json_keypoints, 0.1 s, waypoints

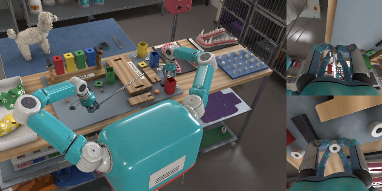R 511 -517 26, 0 0 -100, 41 -91 0, 22, tips 0 -17 123, 18 0 123, 0 18 123, -17 0 123. L 418 79 128, 3 -35 -94, 65 72 -25, 16, tips 0 14 121, 14 0 122, 0 -15 122, -15 0 122. Base. Camera -590 514 1256, 58 -44 -69, -56 -83 6
{"right": {"points": [511.0, -516.5, 146.1, 502.7, -497.9, 26.0, 519.6, -536.0, 26.2], "thumb": [0.0, -16.7, 122.9], "index": [18.5, 0.0, 122.9], "middle": [0.0, 18.4, 123.0], "ring": [-17.0, 0.0, 122.9]}, "left": {"points": [414.5, 121.0, 240.6, 429.8, 91.6, 123.9, 406.6, 66.1, 132.7], "thumb": [0.0, 13.6, 121.2], "index": [13.9, 0.0, 121.8], "middle": [0.0, -15.4, 121.9], "ring": [-14.8, 0.0, 122.1]}, "base": [0.0, 0.0, 0.000]}

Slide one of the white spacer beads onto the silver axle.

{"right": {"points": [511.7, -517.7, 145.8, 505.7, -505.1, 26.0, 516.2, -528.5, 25.7], "thumb": [0.0, -2.8, 116.7], "index": [0.9, 0.0, 113.9], "middle": [0.0, -1.1, 113.8], "ring": [-1.8, 0.0, 114.5]}, "left": {"points": [414.4, 122.8, 240.3, 426.0, 87.0, 125.9, 412.0, 71.7, 131.2], "thumb": [-1.0, -11.5, 104.2], "index": [-23.2, -5.0, 89.7], "middle": [-1.0, 23.5, 82.9], "ring": [26.2, -3.0, 74.2]}}
